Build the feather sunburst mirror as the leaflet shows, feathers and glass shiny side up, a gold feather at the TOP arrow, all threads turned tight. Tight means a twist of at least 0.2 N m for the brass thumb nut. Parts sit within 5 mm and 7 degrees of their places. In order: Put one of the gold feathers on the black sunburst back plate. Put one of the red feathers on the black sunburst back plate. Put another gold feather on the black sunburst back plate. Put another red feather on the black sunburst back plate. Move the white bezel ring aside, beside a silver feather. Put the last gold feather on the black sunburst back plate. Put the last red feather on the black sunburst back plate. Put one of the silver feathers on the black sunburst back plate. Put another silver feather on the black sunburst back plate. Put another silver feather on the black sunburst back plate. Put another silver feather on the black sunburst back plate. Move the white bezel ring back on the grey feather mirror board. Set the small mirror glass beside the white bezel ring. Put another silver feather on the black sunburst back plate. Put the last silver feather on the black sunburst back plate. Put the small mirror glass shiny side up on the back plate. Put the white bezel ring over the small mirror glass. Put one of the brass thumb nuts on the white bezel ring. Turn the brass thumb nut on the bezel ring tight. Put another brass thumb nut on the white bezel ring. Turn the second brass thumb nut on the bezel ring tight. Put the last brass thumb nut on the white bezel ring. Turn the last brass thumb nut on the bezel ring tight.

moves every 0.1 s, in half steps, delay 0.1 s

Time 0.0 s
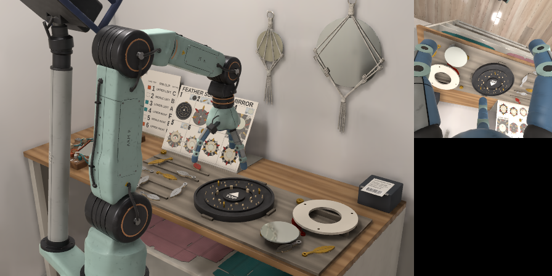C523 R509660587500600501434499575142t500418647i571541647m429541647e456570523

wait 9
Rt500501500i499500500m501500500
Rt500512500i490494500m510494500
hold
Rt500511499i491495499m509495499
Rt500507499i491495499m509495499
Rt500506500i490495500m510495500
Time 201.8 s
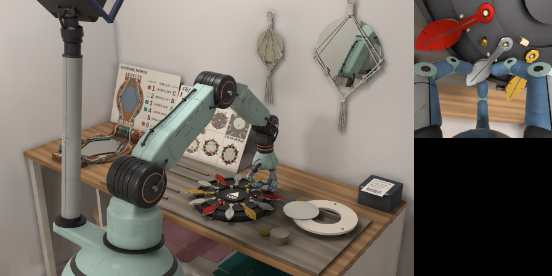C523 R549735681504600502452500588031t500474633i519510632m481510633e504623622

Rt500502499i499499500m501498500
Rt500499500i501501500m499500500
Rt500496500i503502500m497502500
Rt500494500i505503500m495503500
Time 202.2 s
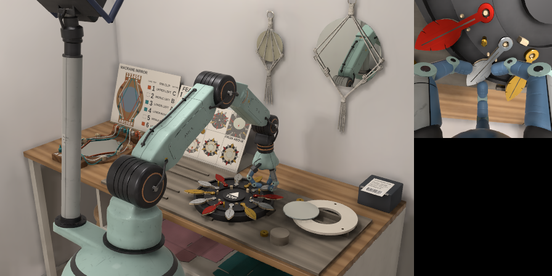C523 R549735681504600502452500587032t500473633i520511632m480511633e504623622

Rt500496500i505503500m495503500
Rt500499500m496503500
Rt500501500m498502500
hold
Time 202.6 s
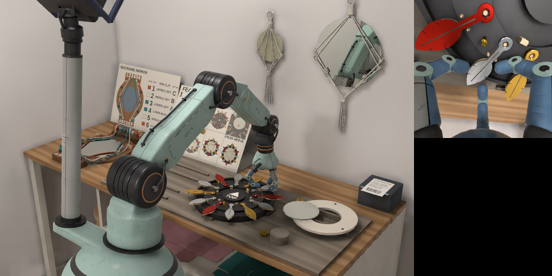C523 R549735681504600502452500588042t500470633i525514632m475514633e504623622

hold
R498482500t500501500
R498460500498500502500
R498440498499500504500
R498432498499500504500
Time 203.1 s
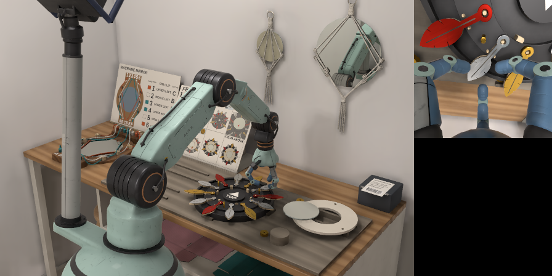C523 R548729681503600501452500587042t500471633i525514632m475514633e503619620

R498442498499500504500
R500460500
R502478500498500502500
R500492500
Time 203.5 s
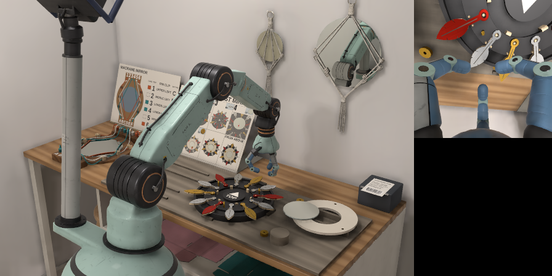C523 R548718680501600501451500587042t500471633i525514632m475514633e501615618

hold
hold
hold
Rt500494505i506504506m495503505
Rt500478513i520512514m481511513
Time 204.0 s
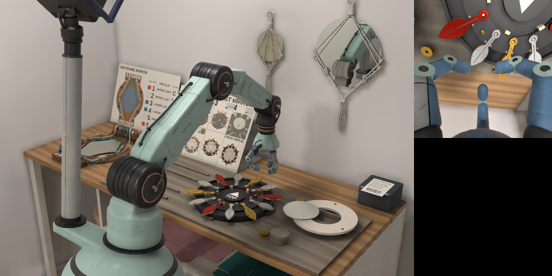C523 R548717680500600500451500587044t500470634i526514634m474515634e501615618

Rt500463515i531518515m469518515
Rt500455508i536521509m464521509
Rt500469501
Rt500482498i517510498m483510498
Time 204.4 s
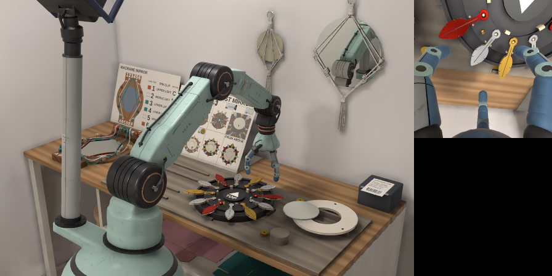C523 R548717680500600500451500587131t500424648i563536649m437536648e501615618

hold
hold
hold
R512502482500494500500t500506500i496498500m504498500
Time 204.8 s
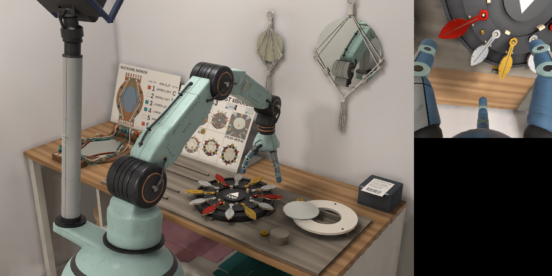C523 R548717680500600500451500587142t500418647i570540647m430540647e501615618

R523504462500484500500
R536504440500474500500i496498500m504498500
R544504425500468500500t500503500i497498500m503498500
R552504414500462500500t500500501i498499501m503498501
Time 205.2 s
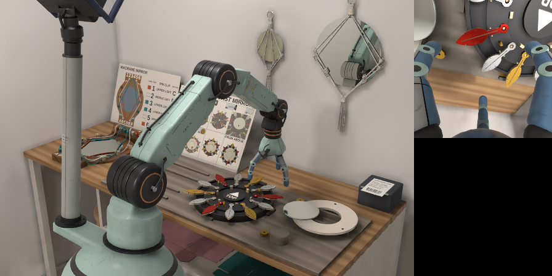C523 R555718668500600500437500577135t500424647i566538647m435538647e505611612

R557506407500460500500t500505501i493496502m508496502
R559506405500458500500t500499500i499499500m501499500
R555508407498458500500t500504500i494497501m505497501
R549510420498462498500t500499499i501501499m499500499
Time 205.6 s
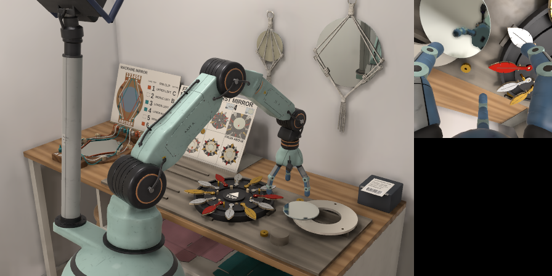C523 R568720648500600501416499554128t500426648i562535648m439535648e511609603

R539514438500468498500t500505501i495497501m506497501
R525520460500482500500t500499499i504502499m496502499
R513526476498494500500
R506518489
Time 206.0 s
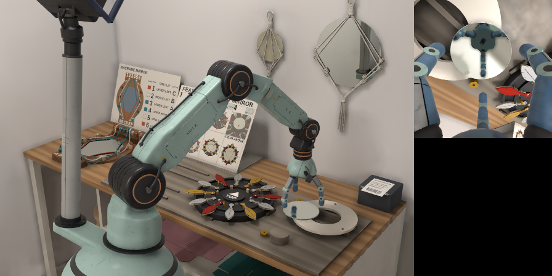C523 R574724638500600500408500540127t500428647i562536648m439535648e515610600

Ri502501499
Rt500499500m499501499
hold
R500502502
R500508500
R500518500
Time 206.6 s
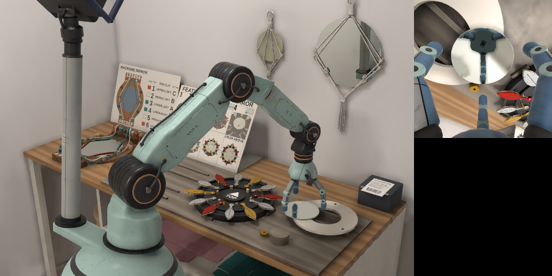C523 R575725638500600500408500540132t500426647i564537647m436537647e515611600

R502524500
R502526500
R500522500
R500516500
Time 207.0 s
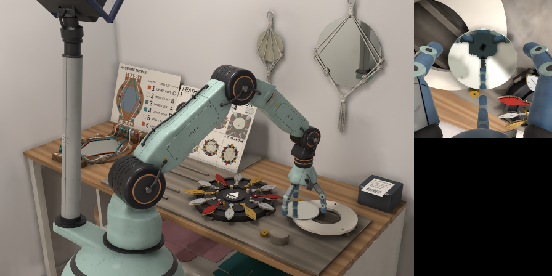C523 R575730637500600500408500540132t500426647i564537647m436537646e517614601

R500510500
hold
hold
hold
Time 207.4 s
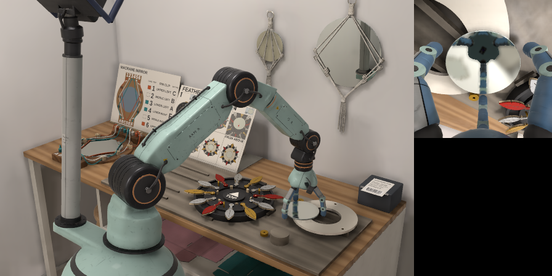C523 R575732638500600500409500540132t500426647i564537647m436537646e517614601

Rt500506500i496498500m505497500
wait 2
Rt500502500i497498500m505497500
Ri497498500m505497500
Rt500496500i497498500m505497500
Ri496498500m500500501
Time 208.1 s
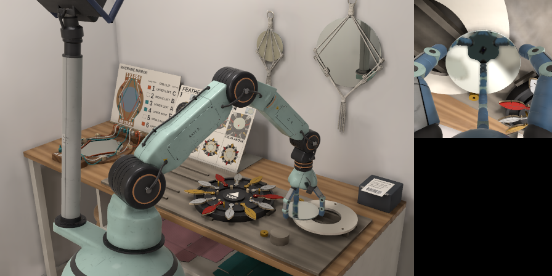C523 R575732638500600500409500540118t500431647i558533647m443533646e517614601

Rt500502500m504498501
Rt500508500i492496501m509495501
Rt500509501i491495502m511494501
Rt500508500i490495501m512494500
Rt500507501
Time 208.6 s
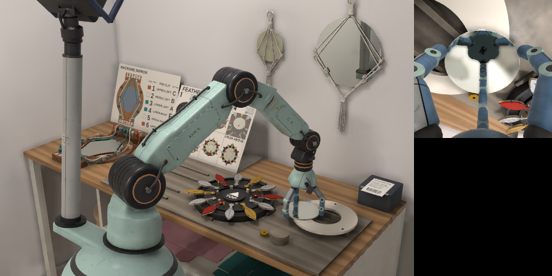C523 R575732638500600500409500540115t500432647i557532647m445532647e517614601

Rm511494501
Rt500507501
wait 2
R498476500
R491452505500502500500
R468446517500508500500
R444450530500514500500
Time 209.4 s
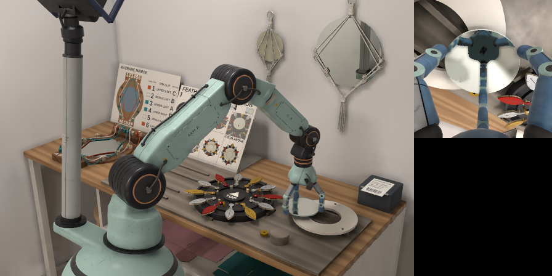C523 R573726638500600500409500542115t500432647i557532647m445532647e513609600

R425468541500520500500
R416490547500524500500
R412500549500524502500
R410498551500524502500
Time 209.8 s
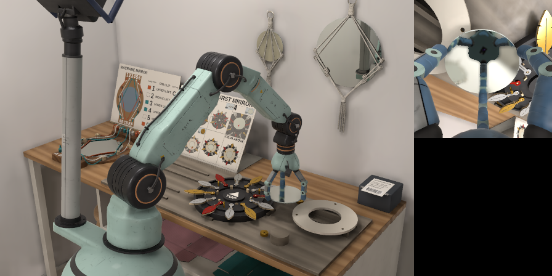C523 R556720648501600500417501556115t500432647i557532647m445532647e503602604

R410498549500524500500
R412498549500524500500
R410500549500524502500
R412502549500524502500
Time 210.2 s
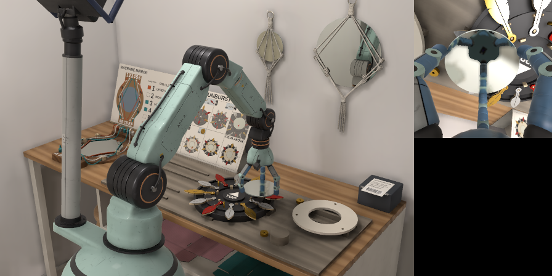C523 R536720659501600500429501570115t500432647i557532647m445532647e494599608

R419516544500522500500
R433530538500518500500
R459540522500510502500
R483540509500504502500
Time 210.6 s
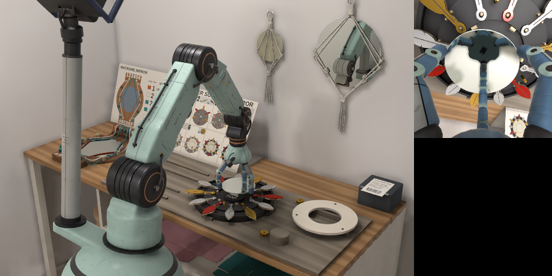C523 R520725668501600499440501580115t500432647i557532647m445532647e489601614

R496526501
R500508500
hold
hold
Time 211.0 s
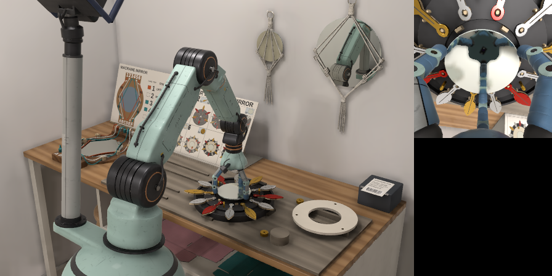C523 R519730668500600499441501581115t500432647i557532647m445532647e490603616

R500504498
R498510498
R500512498
R500510500
